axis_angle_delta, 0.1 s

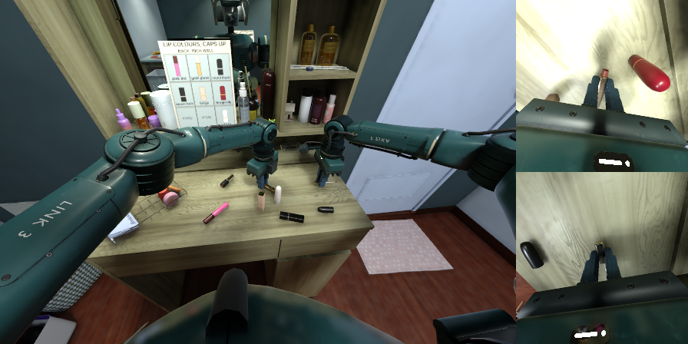R 526 -287 776, 0 0 -100, 100 -2 0, 14. L 543 -79 772, 0 -1 -100, 71 -70 1, 13. Base. Head -7 41. Camera 113 -10 1210, 75 -9 -66, -12 -99 0

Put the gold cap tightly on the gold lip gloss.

right position: 0.0 0.1 1.2; rotation: 0.71 -0.08 0.70 0.4; gripper: 0.0
left position: 0.0 0.0 1.7; rotation: 0.03 0.45 0.89 0.6; gripper: 0.1
base: 0.0 0.0 0.0
